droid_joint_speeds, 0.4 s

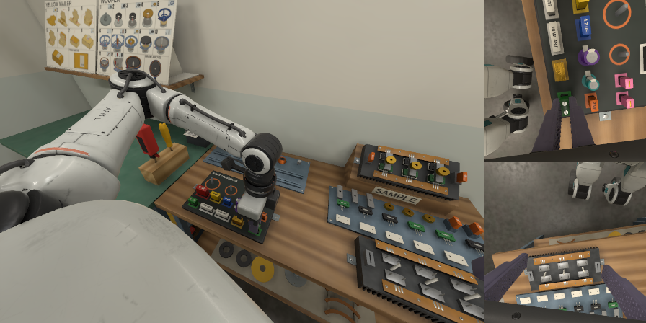R joints 125 47 -99 109 -62 98 -118, 392 -202 235, 0 0 -100, 0 100 0, 128. L joints 102 50 -109 130 90 -78 5, 339 185 33, 0 0 -100, 96 28 0, 14. Torso joints 351. Base. Head 41 40. Camera 134 56 471, 58 50 -64, 66 -75 0

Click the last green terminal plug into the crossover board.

[-0.01, -0.01, 0.00, -0.02, 0.00, 0.00, -0.01, 0.00, -0.10, -0.02, -0.05, -0.03, -0.12, 0.07, 0.01, 1.00, -0.001, 0.000, 0.000, 0.000, 0.00, 0.00]
